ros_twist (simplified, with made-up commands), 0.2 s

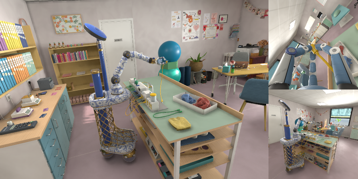R 641 -196 1330, 40 -92 3, -1 -4 -100, 14, tips 0 -13 145, 15 7 146, -14 6 146. Base. Camera -78 -1723 1660, 19 91 -36, 97 -24 -8

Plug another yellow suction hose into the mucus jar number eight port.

twist: {linear: {x: -0.005, y: 0.010, z: 0.255}, angular: {x: -0.54, y: -0.12, z: 0.23}}
gripper: {position: 0.000}
thumb: {thumb_x: 0.000, thumb_y: 0.000, thumb_z: 0.000}
index: {index_x: 0.000, index_y: 0.000, index_z: 0.000}
middle: {middle_x: 0.000, middle_y: 0.000, middle_z: 0.000}
cmd_vel: {linear: {x: 0.000, y: 0.000}, angular: {z: 0.00}}
